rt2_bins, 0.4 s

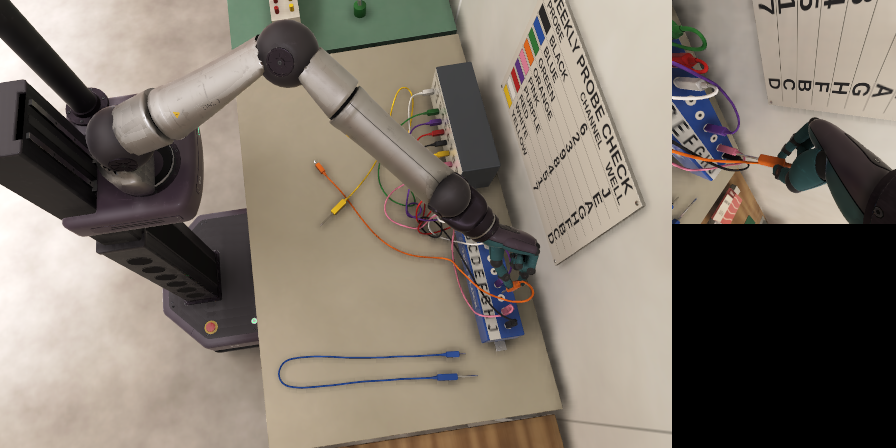R 740 -325 220, 6 -76 -65, 100 9 -1, 2, tips 15 34 124, 16 57 126, 7 45 62, -10 43 56, -22 42 51. Base. Camera 422 -490 1168, 0 33 -94, 99 -14 -5

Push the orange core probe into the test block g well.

0 134 128 111 127 128 129 255 128 128 128 128 128 128 128 128 128 128 128 128 128 128 128 128 128 128
